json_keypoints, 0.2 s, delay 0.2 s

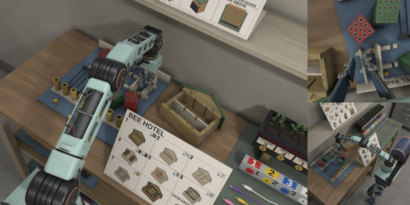R 696 121 115, 1 0 -100, -5 100 0, 22. Base. Camera -166 -344 1201, 57 27 -78, 53 -84 9
{"arm": {"points": [695.1, 120.4, 234.7, 697.0, 99.9, 114.6, 694.9, 141.8, 114.7]}, "base": [0.0, 0.0, 0.000]}

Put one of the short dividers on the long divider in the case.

{"arm": {"points": [695.5, 126.6, 223.3, 695.5, 105.5, 103.3, 695.5, 147.5, 103.3]}, "base": [-0.2, 0.0, 0.000]}
